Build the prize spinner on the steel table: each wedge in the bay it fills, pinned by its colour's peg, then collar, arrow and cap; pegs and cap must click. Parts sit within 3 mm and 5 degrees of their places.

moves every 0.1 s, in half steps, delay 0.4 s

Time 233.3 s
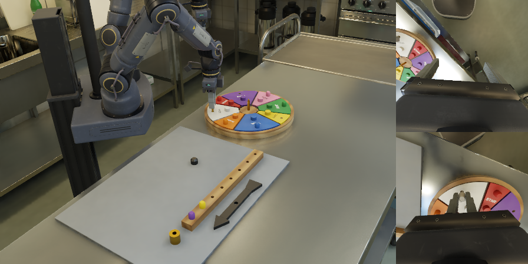C531 R507689613500600500520500598016e474577566 L498646686500600500482500598110e428561711

R498514499
R498512499
R498516499
R498518499
R498520499
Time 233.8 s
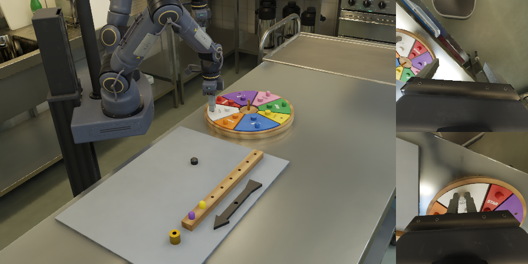C531 R507692613500600500520500598016e475578566 L498646686500600500482500598110e428561711

R498516499
hold
hold
hold
R498506499
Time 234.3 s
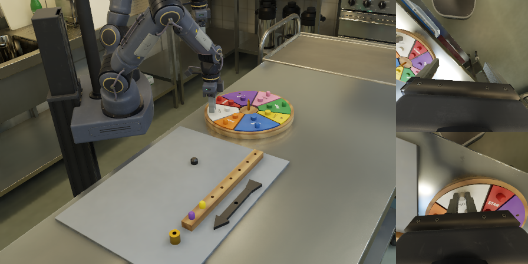C531 R507693613500600500519500598017e476579567 L498646686500600500482500598110e428561711

R498500499500500500515
hold
hold
hold
hold
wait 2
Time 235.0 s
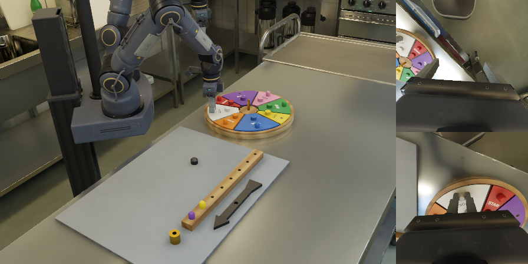C531 R507693613500600500519500598019e476579567 L498646686500600500482500598110e428561711

hold
R497478501
R497456497500500500503
R498438480
R494438456
R494450426
R491468401
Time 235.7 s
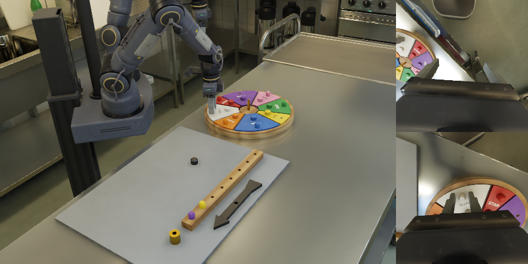C531 R507691613500600500519500598031e473577566 L498646686500600500482500598110e428561711

R490484388
R490494388
R489498385e452492476
R489500385
R489500385
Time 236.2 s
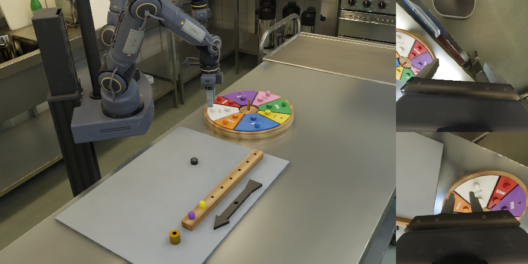C531 R506679596500600500519500598034e456570559 L498646686500600500482500598110e428561711

R491500386
R490498388
R490498383
R489498385
R489498385
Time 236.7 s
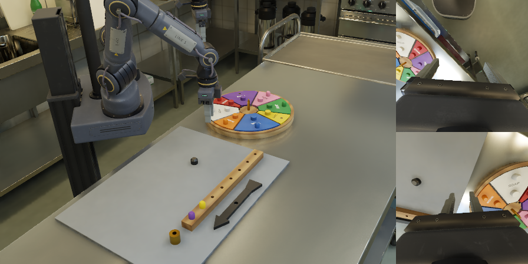C531 R504679567500600500519499598034e445568555 L498646686500600500482500598110e428561711

R489498385
R490500388
R488500387
R489498385e505528461
R490498388e504532458
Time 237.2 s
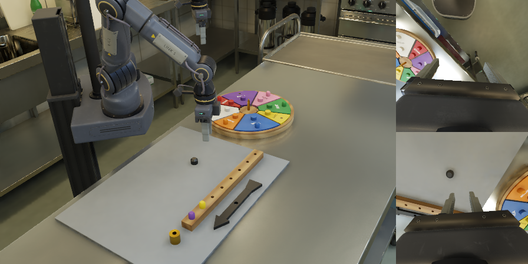C531 R502678537500600500519499598034e443570551 L498646686500600500482500598110e428561711

R490498383
R491500386
R490502388
R490510398
R491516407
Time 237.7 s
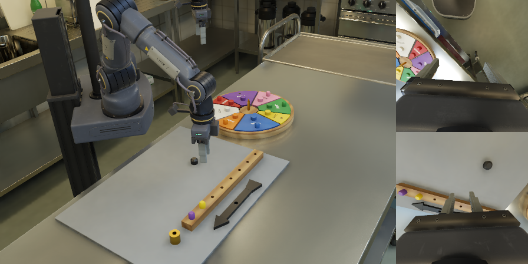C531 R500679508500600501519499598034e445577541 L498646686500600500482500598110e428561711

R492524430
R495528455
R497524477
R498516490
hold
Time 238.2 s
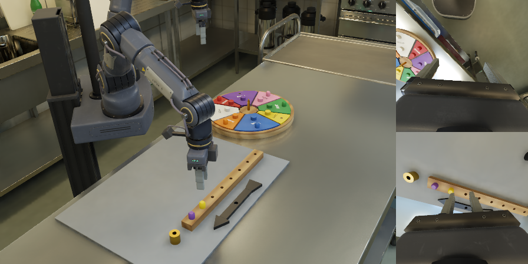C531 R498681481500600501519499598034e448589530 L498646686500600500482500598110e428561711

hold
hold
hold
hold
hold
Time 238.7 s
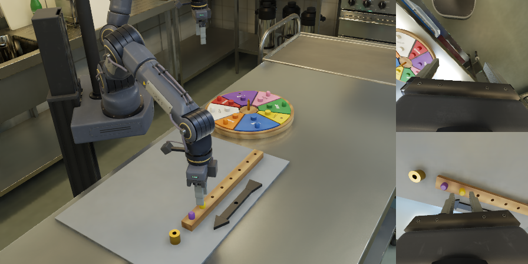C531 R497686476500600500519500598034e449593528 L498646686500600500482500598110e428561711

hold
R497510503
R497522503
R497532503
R498530504
R498520504
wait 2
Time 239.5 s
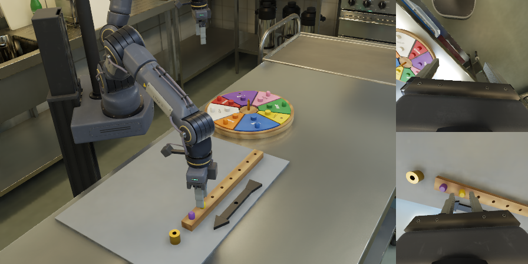C531 R497690476500600500519500598034e450594527 L498646686500600500482500598110e428561711

R497496501500500500465
hold
hold
hold
hold
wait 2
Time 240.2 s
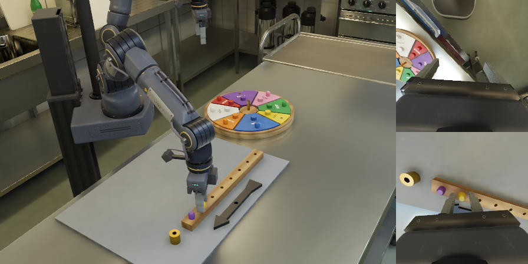C531 R497693476500600500519500598034e450595526 L498646686500600500482500598110e428561711

hold
R497478501
R499454502
R506428511
R513420527e490464524
R528428553
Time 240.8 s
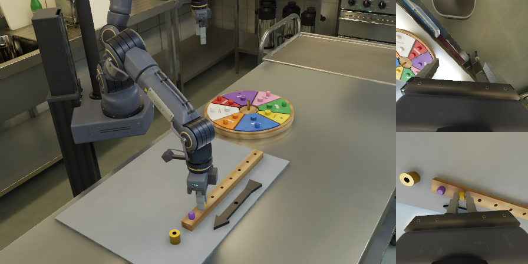C531 R497692476500600500519500598016e450595526 L498646686500600500482500598110e428561711

R542448576
R555470592
R559484598
R557496597
R558498600
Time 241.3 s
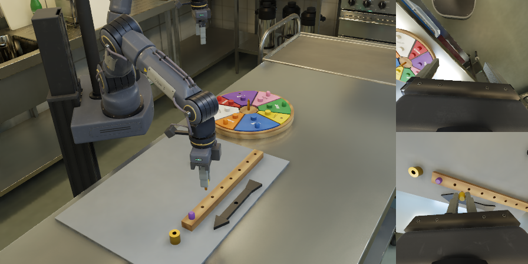C531 R503675486500600500519500598016e449585534 L498646686500600500482500598110e428561711

R562498601
R562498601
R558498600
R558498600
R557496597e535508514
